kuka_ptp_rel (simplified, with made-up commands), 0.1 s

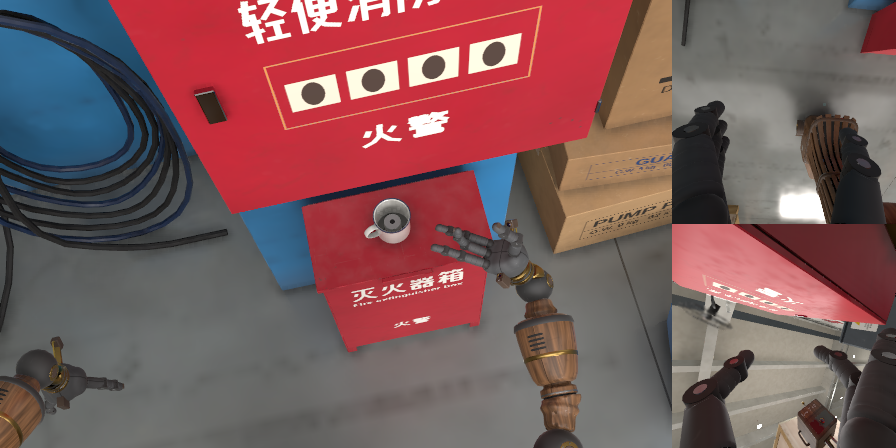R joints 6 71 88 40 69 -104, 525 -509 366, 31 47 83, 30 78 -55, 69, tips 0 -44 145, 23 101 130, 0 43 147, -23 100 131. L joints -10 141 121 -48 57 -68, 435 370 137, 0 0 -100, 0 -100 0, 126, tips 0 76 145, 23 -74 147, 0 -74 147, -23 -74 147. Torso joints 425. Camera -59 -301 1929, 39 3 -92, -18 -98 -11

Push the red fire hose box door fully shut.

END
